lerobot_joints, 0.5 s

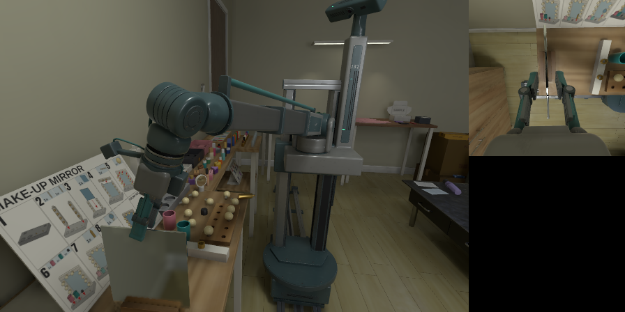R joints 21 100 236 265 -18 -92 65, 935 -422 231, 1 -34 -94, -100 -3 0, 30. Torso joints 573. Base. Camera 1306 -194 492, -94 -15 -29, -16 99 1
{"j1.pos": 21.3, "j2.pos": 99.7, "j3.pos": 235.8, "j4.pos": 265.2, "j5.pos": -18.4, "j6.pos": -91.6, "j7.pos": 64.9, "grip.pos": 32, "t1.pos": 572.9, "forward.pos": 0.0, "left.pos": 0.0, "turn_left.pos": 0.0}

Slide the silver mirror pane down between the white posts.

{"j1.pos": 21.7, "j2.pos": 98.5, "j3.pos": 235.1, "j4.pos": 264.3, "j5.pos": -18.4, "j6.pos": -90.1, "j7.pos": 64.4, "grip.pos": 0, "t1.pos": 572.9, "forward.pos": -0.2, "left.pos": 0.0, "turn_left.pos": 0.0}
